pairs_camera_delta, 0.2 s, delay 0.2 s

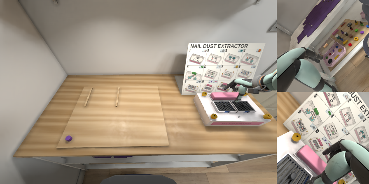R 452 10 508, 0 68 73, -1 -73 68, 49, tips 12 -3 105, 13 81 106, 5 36 62. L -331 634 564, 0 66 75, 0 75 -66, 81, tips 13 10 103, 18 -89 104, 3 -89 105. Base. Head 0 38. Camera 1312, 0 -66 -75

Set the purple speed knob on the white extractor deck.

R: position x=-93 y=+3 z=+7 rotation rx=-0.1 ry=-6.7 rz=-7.1 grip=-26 thumb thumb_x=+0 thumb_y=+19 thumb_z=+0 index index_x=+0 index_y=-18 index_z=-1 middle middle_x=+0 middle_y=+0 middle_z=+0 | L: position x=+0 y=+0 z=+0 | base forward=+0 left=+0 turn_left=+0.0
